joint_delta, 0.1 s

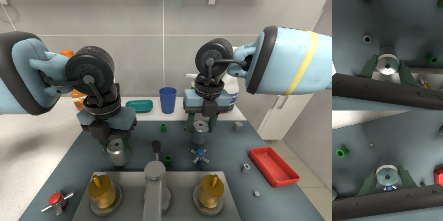R joints 142 25 -101 90 -71 88 61, 532 -103 75, 0 1 -100, 4 -100 -1, 50. L joints 142 35 -97 110 -72 89 -116, 458 128 72, 0 0 -100, -17 -99 0, 50. Torso joints 353. Base. Camera 221 0 360, 82 0 -58, 0 -100 0

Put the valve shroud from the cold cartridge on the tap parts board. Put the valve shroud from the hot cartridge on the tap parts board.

R484499490500486483523491 L485500493502483488501490
